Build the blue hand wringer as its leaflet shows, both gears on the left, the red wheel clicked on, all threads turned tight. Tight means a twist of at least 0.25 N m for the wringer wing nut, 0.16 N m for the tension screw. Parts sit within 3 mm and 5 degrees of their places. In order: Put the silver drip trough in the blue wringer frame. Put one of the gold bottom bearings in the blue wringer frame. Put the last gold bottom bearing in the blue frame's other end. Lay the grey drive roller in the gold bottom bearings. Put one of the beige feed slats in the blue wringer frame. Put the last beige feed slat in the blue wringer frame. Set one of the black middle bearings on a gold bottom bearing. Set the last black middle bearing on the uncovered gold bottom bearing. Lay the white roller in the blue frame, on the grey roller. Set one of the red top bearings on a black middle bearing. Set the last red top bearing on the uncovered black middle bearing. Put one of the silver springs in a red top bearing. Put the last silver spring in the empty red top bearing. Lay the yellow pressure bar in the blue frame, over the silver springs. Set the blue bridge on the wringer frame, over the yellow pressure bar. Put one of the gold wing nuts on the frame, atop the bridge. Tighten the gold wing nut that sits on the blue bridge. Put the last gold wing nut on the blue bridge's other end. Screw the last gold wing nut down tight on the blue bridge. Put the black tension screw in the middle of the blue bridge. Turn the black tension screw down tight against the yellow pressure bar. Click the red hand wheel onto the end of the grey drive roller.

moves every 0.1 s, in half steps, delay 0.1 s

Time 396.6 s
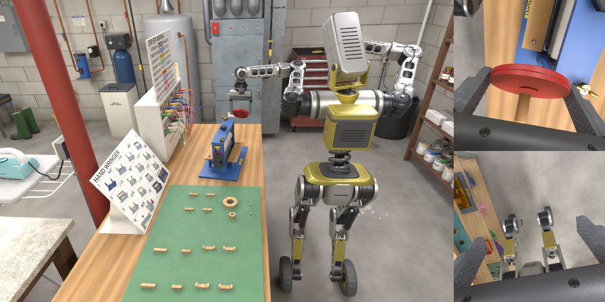C530 R650620622500600500600500491110e712577588 L513649603497599486403500523089e587595612

L461542565463500510500
L467554555463500510500
L471564546464500508500
L477574535464500508500
L483582525464500508500
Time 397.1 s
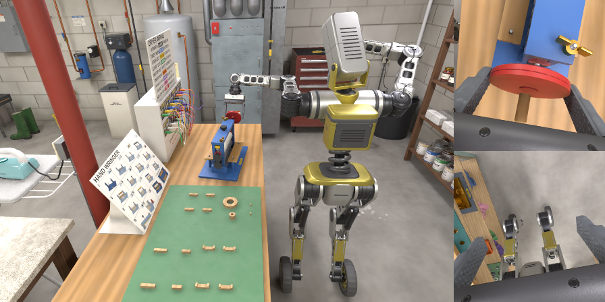C530 R650620622500600500600500491110e712577588 L503665618489586450403501523089e575617617

L488586514467500507500
L492586507469500507500
L495572502479502505500
L498556499489502503500
L500544500497500501500
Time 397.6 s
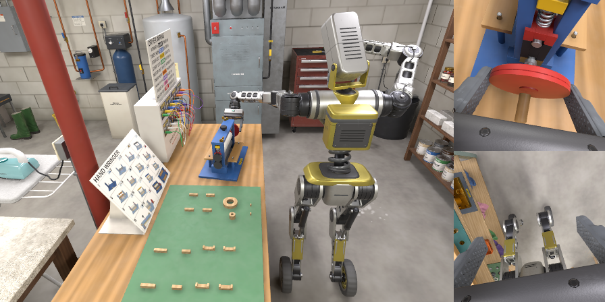C530 R650621622500600500600500491110e712577588 L501684620484571431403501523089e567632615

L500536500
L500522500
hold
hold
hold
hold
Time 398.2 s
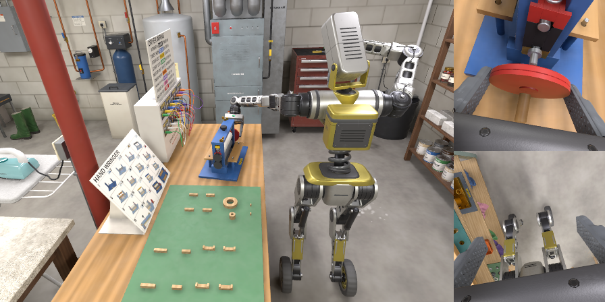C530 R650620622500600500600500491110e712577588 L501690620484571431403501523089e564636614

hold
L497498496
L497500492
L497500489
L498500487
L498500487
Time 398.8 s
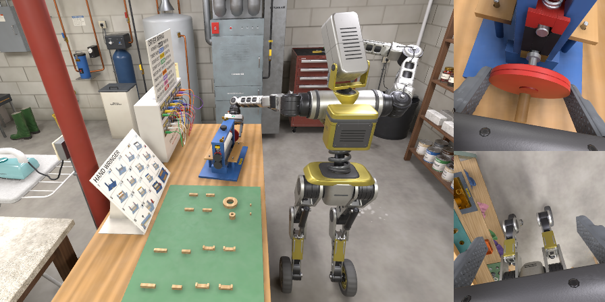C530 R650621622500600500600500491110e712577588 L500690618484571431403501523089e565636614

L498500490
L498500490
L498500487
L496500487497498501500
L497500489
